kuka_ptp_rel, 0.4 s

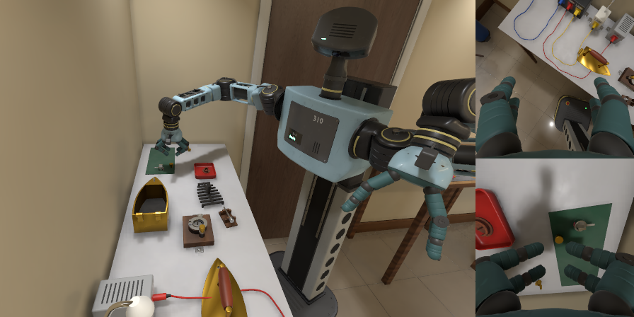R joints 60 84 -68 104 81 -88 48, 404 -449 70, -6 -10 -99, 89 -46 0, 26, tips 18 -21 109, 19 21 109, -19 21 109, -19 -21 109. L joints 70 120 -32 139 -68 86 -46, 316 375 318, 43 8 -90, 26 -96 4, 112, tips 19 66 131, 19 -66 131, -19 -66 131, -19 66 131. Torso joints 660. Base. Camera 720 496 583, -51 -73 -46, -84 53 10

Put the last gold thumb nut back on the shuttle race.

R: PTP_REL {A1 -2.31, A2 0.32, A3 -1.07, A4 -2.36, A5 -0.55, A6 3.92, A7 -2.86}
R: GRIP(25.7)
L: PTP_REL {A1 0.06, A2 0.06, A3 -0.02, A4 0.04, A5 0.04, A6 -0.01, A7 -0.02}
